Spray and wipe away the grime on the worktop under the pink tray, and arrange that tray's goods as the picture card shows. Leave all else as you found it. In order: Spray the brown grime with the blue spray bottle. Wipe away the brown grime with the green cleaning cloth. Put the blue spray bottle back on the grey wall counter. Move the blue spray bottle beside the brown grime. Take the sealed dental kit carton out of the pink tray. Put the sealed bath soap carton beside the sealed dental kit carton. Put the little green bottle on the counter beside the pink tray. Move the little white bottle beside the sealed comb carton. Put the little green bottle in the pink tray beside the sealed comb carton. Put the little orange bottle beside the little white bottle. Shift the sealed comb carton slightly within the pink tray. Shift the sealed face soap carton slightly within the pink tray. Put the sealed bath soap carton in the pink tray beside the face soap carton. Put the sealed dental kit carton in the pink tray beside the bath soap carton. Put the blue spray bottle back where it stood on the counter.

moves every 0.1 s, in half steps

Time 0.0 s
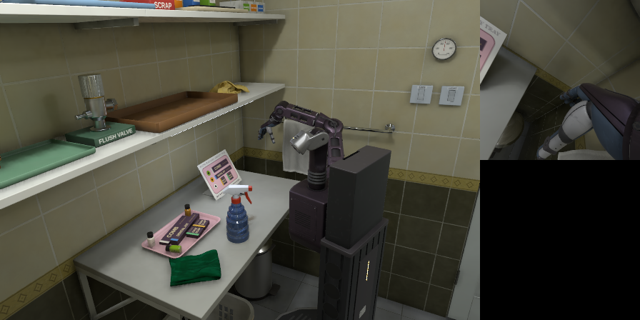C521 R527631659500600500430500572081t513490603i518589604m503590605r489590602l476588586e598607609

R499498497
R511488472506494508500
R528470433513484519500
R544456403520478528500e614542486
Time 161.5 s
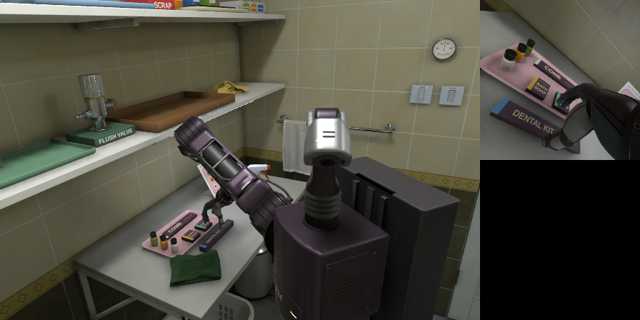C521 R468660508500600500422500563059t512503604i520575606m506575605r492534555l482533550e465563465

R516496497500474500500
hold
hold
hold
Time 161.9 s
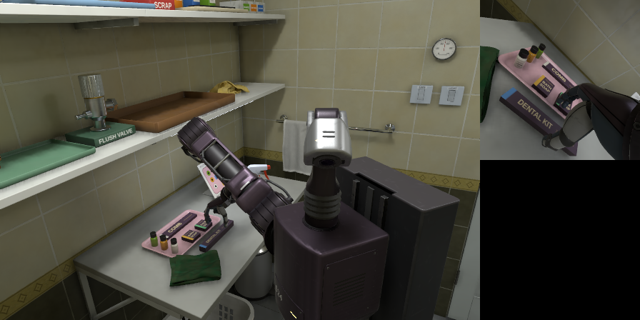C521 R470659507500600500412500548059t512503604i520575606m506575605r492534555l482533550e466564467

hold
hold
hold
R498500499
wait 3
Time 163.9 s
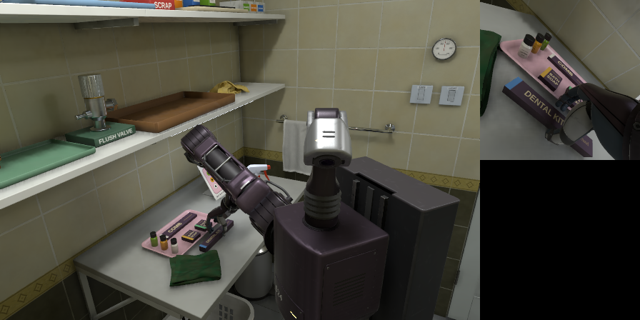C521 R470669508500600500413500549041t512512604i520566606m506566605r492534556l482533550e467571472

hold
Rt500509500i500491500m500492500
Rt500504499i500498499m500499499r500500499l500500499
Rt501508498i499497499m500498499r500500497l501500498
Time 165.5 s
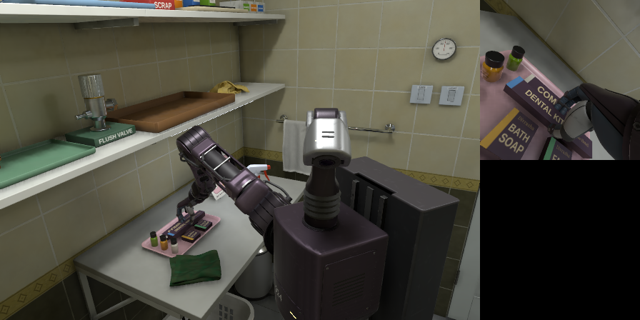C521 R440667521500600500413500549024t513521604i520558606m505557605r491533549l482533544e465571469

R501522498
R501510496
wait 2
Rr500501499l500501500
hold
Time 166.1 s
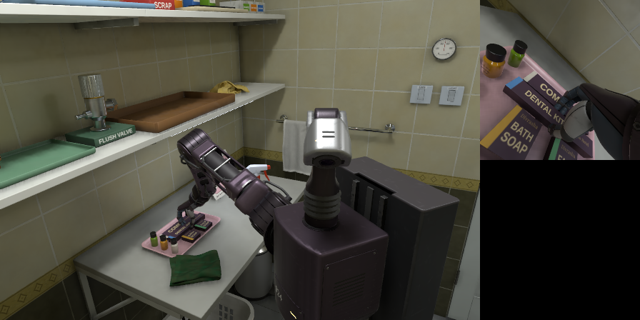C521 R440669521500600500413500549024t512521604i520557606m505557605r492535547l482535543e464573471

hold
hold
hold
R501498496
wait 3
Rt500504499i500497499m500498499
Rt499500500i500499500m500499500
Rt500498500i500502500m500502500
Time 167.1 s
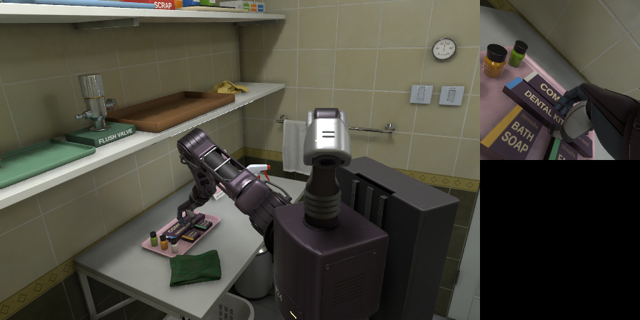C521 R440669521500600500413500549025t512520604i520557605m505558605r492535547l482535543e464573471

Rt500496500i500505500m500505500
Rm500504500
Rt500498500i500504500m500503500r500500501l500500501
Ri500501500r500499503
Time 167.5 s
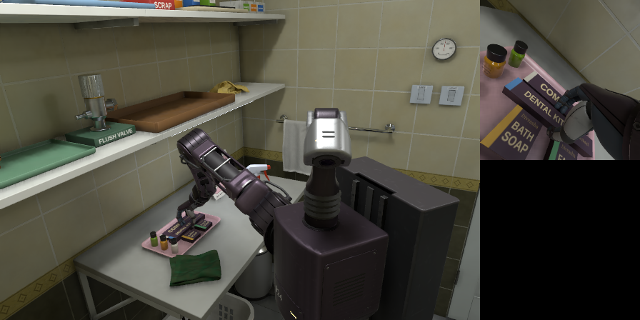C521 R440669521500600500413500549032t512517604i520562605m505562605r492535547l482535543e464573471

Rt501500500l501498504
R503486499r500499506l500499503
R503464499
R501436498l500500501
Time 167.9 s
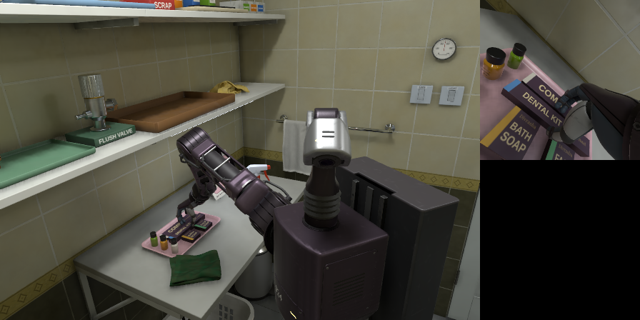C521 R440666521500600500413500549033t513516604i520562605m505562605r492534553l482534547e464571469

R501412496r500500502l500500501e504448468
R499398496l500500501e506442462
R501396496r500500501l500500501e505446459
R501416498l501499503e502462467
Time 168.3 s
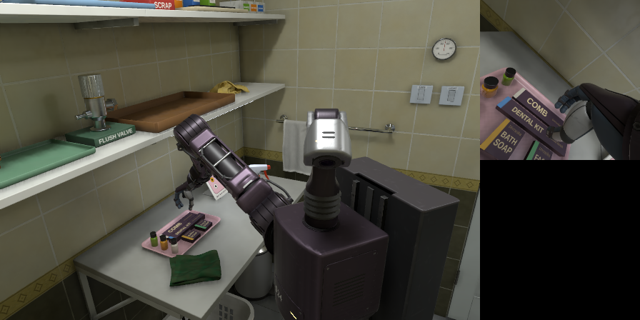C521 R440646521500600500413500549033t513516604i520562605m505562605r492534555l481534548e465559461

R501458498l501499502e502484486
hold
hold
hold
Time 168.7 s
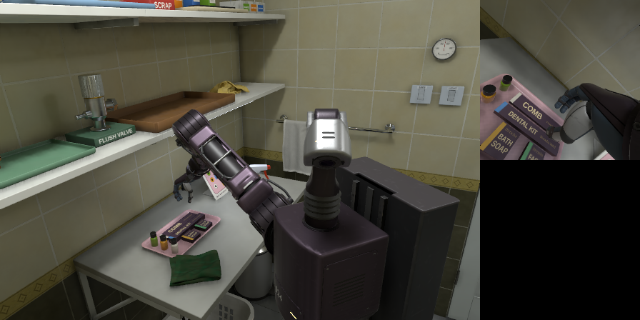C521 R440641521500600500413500549033t513516604i520562605m505562605r492534555l482533550e465557459

hold
Rt500497501i500504501m500502500r500500501
Rt500489502i500513502m500508501r500498510l500499503
Rt500480501i499518501m499518501r499506532l500501522
Rt500477499i498522498m499523500r497538545l497520539
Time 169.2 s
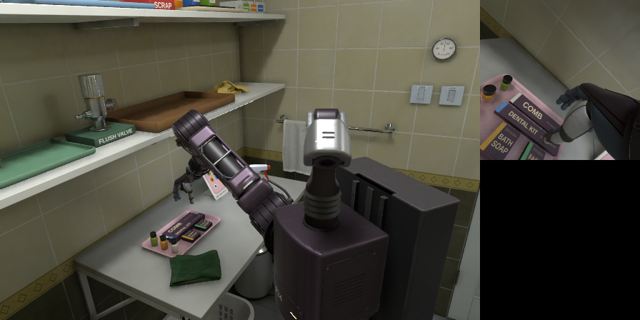C521 R440641521500600500413500549062t513502606i519578607m504575607r491533577l483530563e465557459

Rt500483497m499519499r498552536l494550534
Rr499545516l494554514
Rr500525501l496535498
Rr500512498l500511495
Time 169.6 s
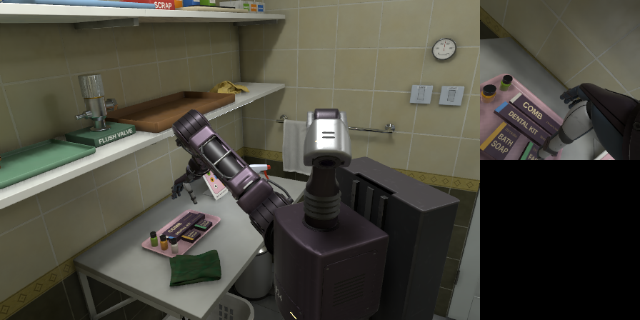C521 R440641521500600500413500549081t512490603i518589604m504589606r490583604l476583588e465557459

R508496501500502500500t500505501i500493501m500495499r500498498l500493503
R537484514500516500500t500512501i500485501m500488499r500491499
R570470529500532500500t500515501i500485501m500488500r500489500l500494503
R593460538500540500500t500513500i500488500m499487500r500488500l501493502
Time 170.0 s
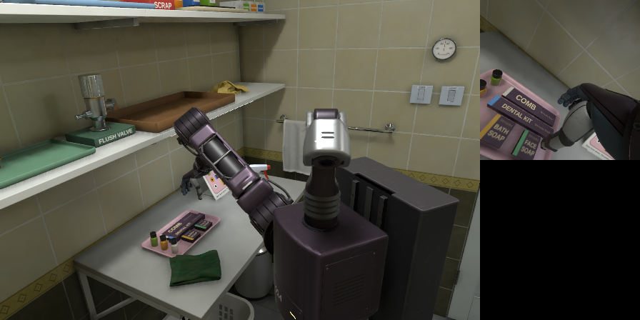C521 R447638524500600500418500558065t513500605i518576605m504579605r490579602l476577591e467555459

R595460537500540500500t500510500i500495500m499490500r500495500e519484506
R595460537500542500500i500496500m500495500r500495500l500495500e520486509
R593462538500542500500t500502500i500499500m501500500r500496500e516492509
R593462538501542498500t500506500i500496500m500499500e513498511
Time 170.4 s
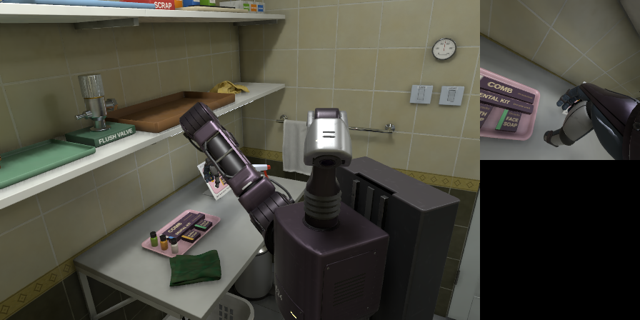C521 R467630532499600500439500579049t513509605i518570605m504571605r490571602l477571592e470552460

R593460538501540498500t500499500i499500500m500500501r500498500
R593460538501540498500t500504500i500498500m500498500
R593462538500540500500t500499500i500501500m500498500
R593462538502542501500
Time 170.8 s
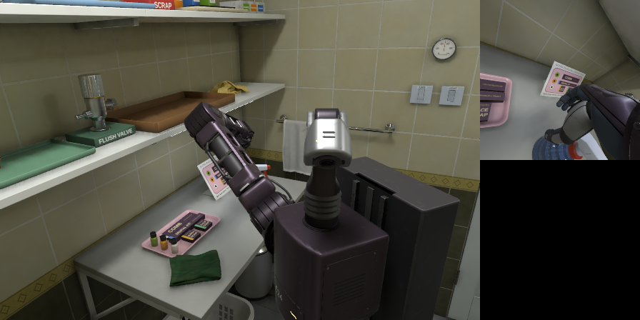C521 R488622542499600499467500594045t513511605i518568605m504569605r490569602l477571591e473553464

R593460536503542499500
R593460536501542498500t500499500e519518531
R588462535501538498500
R556478522500524500500
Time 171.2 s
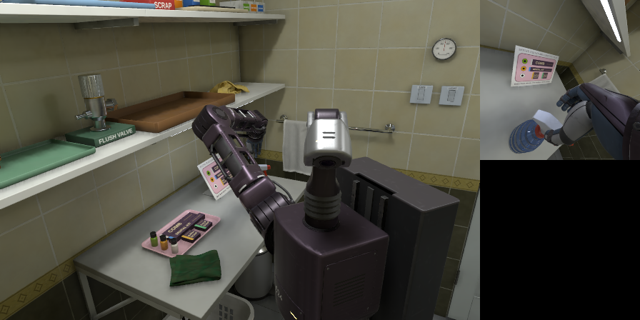C521 R506614550500600500494500600046t513511605i518569605m503569605r490569602l477571591e477556470

R521490507
hold
hold
hold
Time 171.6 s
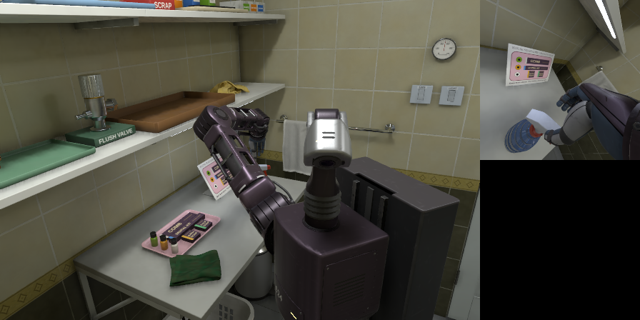C521 R507614550500600500496500600046t513510605i518569605m503569605r490569602l477571591e478557471

hold
R499500497
hold
R499500497
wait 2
R499518497t500504500i500498500m500499500r500498500l500498500e491516508
R499538496t501513498i500493499m500496499e486528512
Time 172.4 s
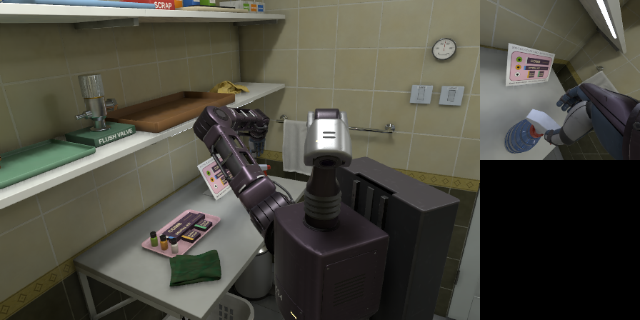C521 R507614551500600500496500600046t513511605i518569605m503569605r490569602l477571591e477558471

R499548496t500506500i500497500m500498500
R499544497t500498500i500501500
R501540498i500502501
R499536496t500495500i500501500
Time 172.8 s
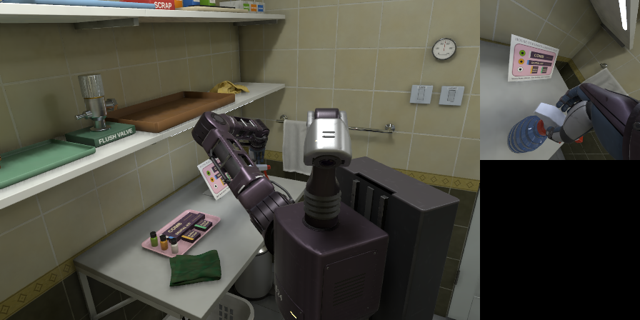C521 R507624550500600500496500600040t513515604i518567605m503567605r490567602l477569591e476562473

R499524496
R499508497
hold
hold
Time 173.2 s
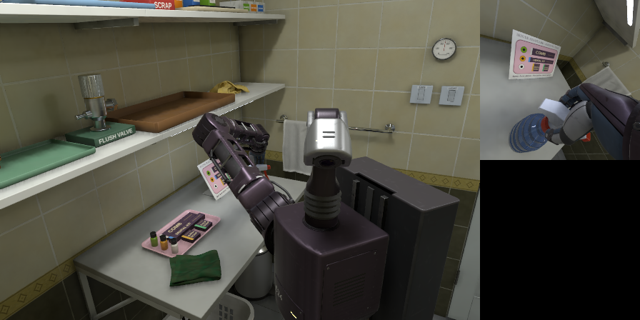C521 R507628550500600500496500600042t513512604i518566605m503567605r490567602l477569591e476563474

hold
Rt500505500i500495500m500495500r500495500l500494500
hold
Rt500505500i500495500m500495500r500495500l500494500
Rt500504500i500495500m500495500r500495500l500494500
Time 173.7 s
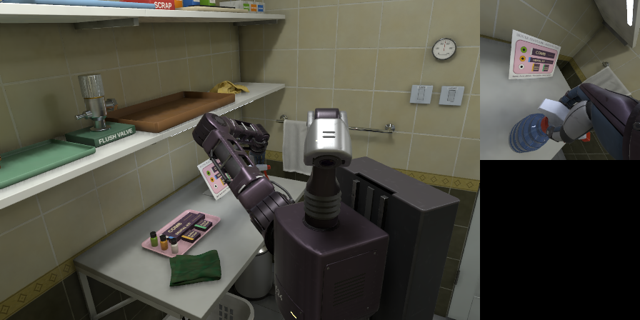C521 R507628550500600500496500600033t513517604i518562605m503562605r490563602l477563591e476563474

Rt500503500i500495500m500495500r500495500l500494500
Rt500503500i500495500m500495500r500495500l500495500
Rt500504500i500495500m500495500r500495500l500495500
Ri500495500m500495500r500495500l500495500
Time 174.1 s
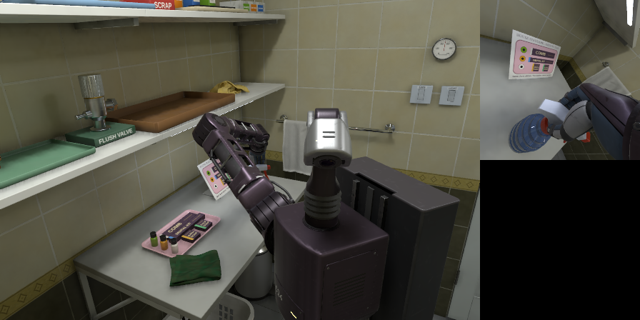C521 R507628550500600500496500600023t513520604i518556606m504556605r490556602l476556592e476563474

Rt500504500i500499500m500495500r500495500l501495500
Rt500509498i500495498m500498499r500495500
Rt503528490i499486495m500494497
Rt505542477i499477490m500490494r500494498l500499500
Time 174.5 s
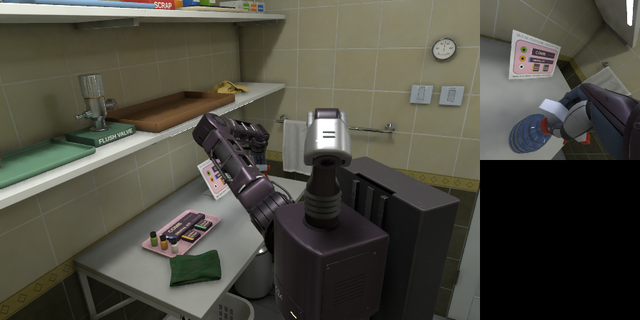C521 R507628550500600500496500600019t513522604i517555605m503554605r490553603l477552592e476563474

R497484491t506543474i499475489m500488494r501492497
R493458483t505543474i499473488m501486494l500498500
R482448458501502498500i499472487
R469462427501504498500
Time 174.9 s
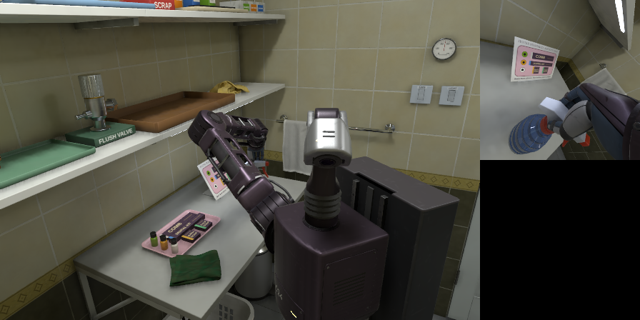C521 R505621545500600500497500600018t515524604i517555606m504554605r490551602l477550592e473560470

R459484405500506500500
R455494399500506500500
R455498399500506500500e456476414
R457498400
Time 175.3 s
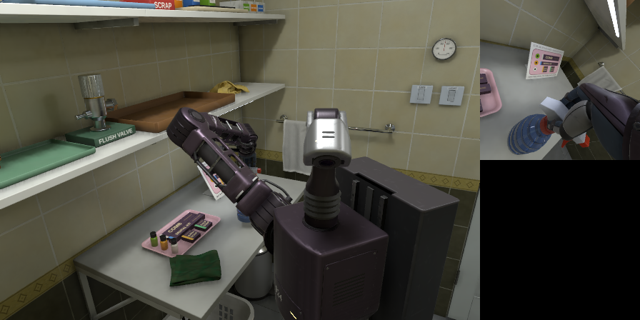C521 R496620525500600501501499600018t516524604i517555606m504554605r490551602l477550592e463554453

R457498400497504501500
R457498400498506499500t501542475
R464510417
R477532442500504500500
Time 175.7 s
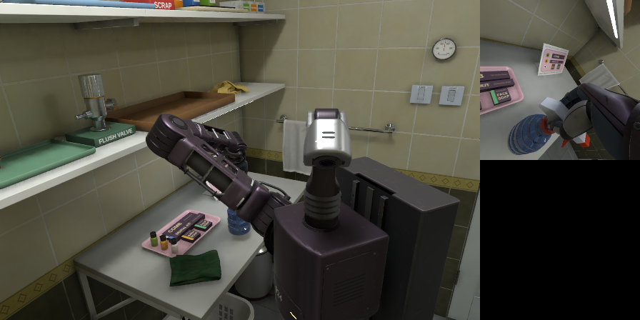C521 R488622507500600501504499600018t515524604i517555605m504554605r490551602l477550592e456553434

R490542472
R498532493
R501514498
R501502496
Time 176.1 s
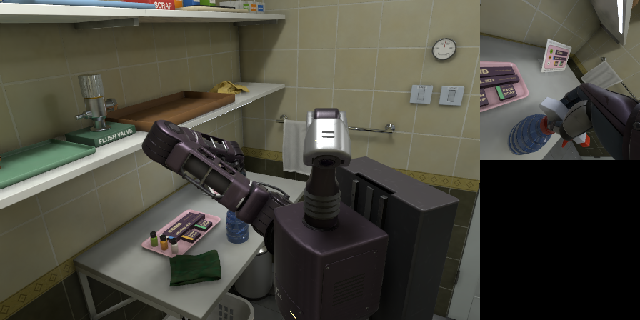C521 R487627506500600500505500600018t515524604i517555605m504554605r490551602l477550592e453556433

hold
hold
Rt500542475
hold
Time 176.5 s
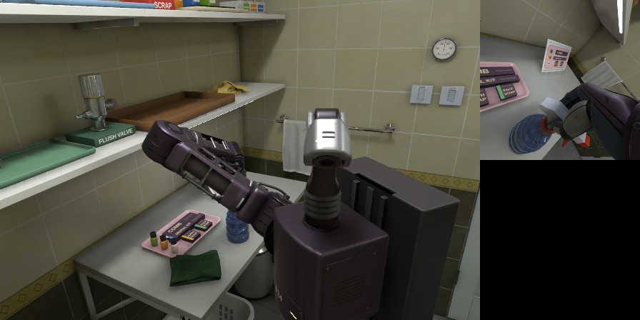C521 R487627505500600500505500600018t515524604i517555605m504554605r490551602l477550592e453556433

hold
hold
R501500498t499524491i500485495m500493497r500496499
Rt501500500i500499500m500499500r500499500
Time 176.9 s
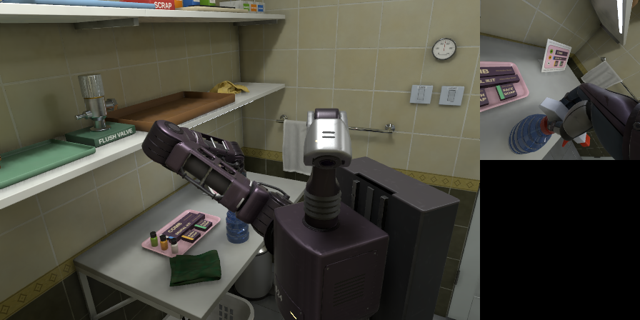C521 R487627505500600501505499600019t515523604i517555606m503554605r490552603l477550592e453556433

Rt500498500i500502500m500502500r500502500l500502500
Rt500497500i500504500m500504500r500505500l500505500
Rt499491500i500510500m500511500r500511500l500514500
R501500498t498485499i500516499m500515499r500515500l500517500
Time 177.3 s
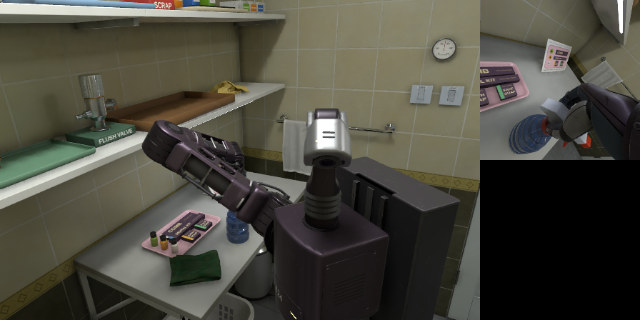C521 R487628505500600500505500600033t515517604i517562606m503561605r490559603l477559592e453556433

Rt498489500i500510500m500510500r500511500l500514500
Rt499495500i500504500r500507499l500508500
Rt499500500i500499500
hold
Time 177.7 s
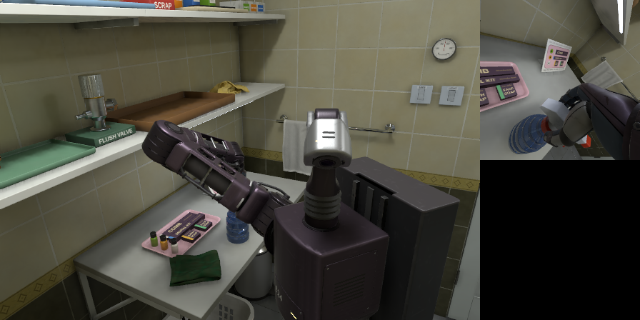C521 R487628505500600500505500600048t513509604i517569605m503569605r490569602l477570592e453556433

R501488498t500501500r500501500
R501466498
R501444498
R501428496
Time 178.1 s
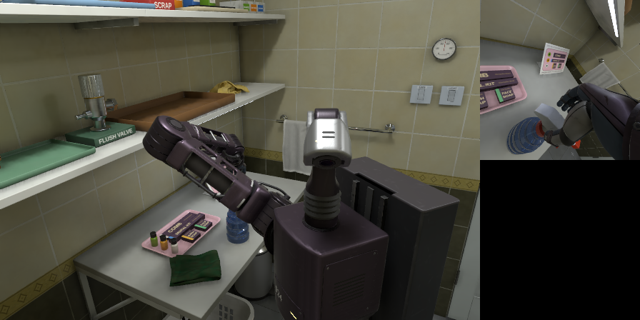C521 R487620505500600500505500600047t513509604i517569605m503569605r490569602l477570592e455553430

R501440496
R501468498
hold
hold
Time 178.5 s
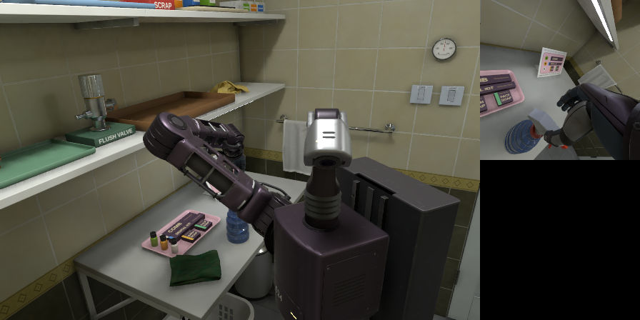C521 R487614505500600500505500600047t513510604i517569605m503569605r490569602l477570592e456551427

hold
R509480492t500494500i501506500m500506500r500506500l500505499
R516462488t500483500i501517500m500518500r500516500l500513496e514482490
R521454488t500481499i500519499m500520500r500519500l500515495e517478487
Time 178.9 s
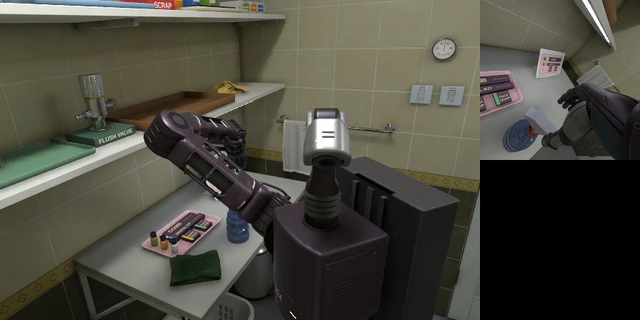C521 R489610505500600500505500600060t513503605i518576606m503575606r490575602l477576591e457549426

R521454488i500513498
R519456487r500507500l500506497
R516458488
R511472491r500501500
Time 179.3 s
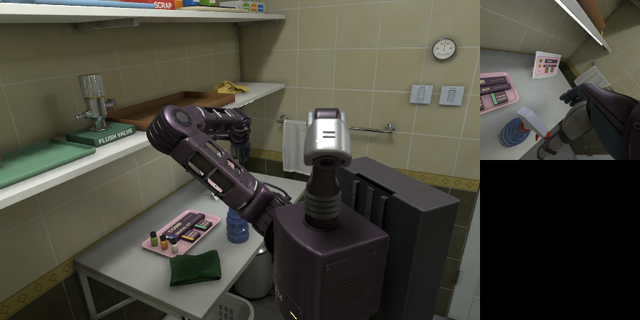C521 R493601502500600501505499600081t513490603i518587605m503589605r490590602l476587586e460546423

hold
hold
hold
hold
